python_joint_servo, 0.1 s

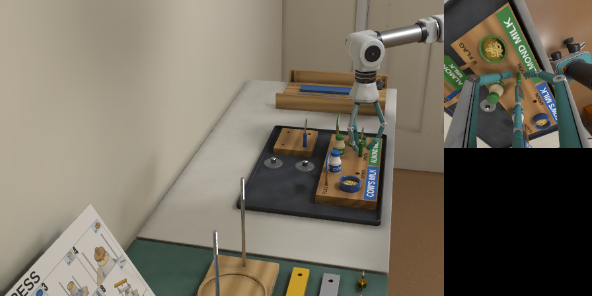R joints 90 77 -94 110 -91 84 88, 428 -344 69, -2 3 -100, -58 81 4, 31, tips 0 -22 199, 19 11 199, -19 11 199. Torso joints 321. Base. Camera 229 1260 836, 34 -83 -44, -93 -36 -3
arm.servo_j([1.577, 1.349, -1.639, 1.925, -1.592, 1.458, 1.528])
arm.gripper.move(0.031)
arm.move_thumb(0.000, -0.022, 0.199)
arm.move_index(0.019, 0.011, 0.199)
arm.move_middle(-0.019, 0.011, 0.199)
torso.move(0.321)
base.move(0.000, 0.000, 0.000)

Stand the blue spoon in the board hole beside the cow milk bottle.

arm.servo_j([1.622, 1.354, -1.599, 1.935, -1.554, 1.534, 1.532])
arm.move_middle(-0.019, 0.012, 0.199)
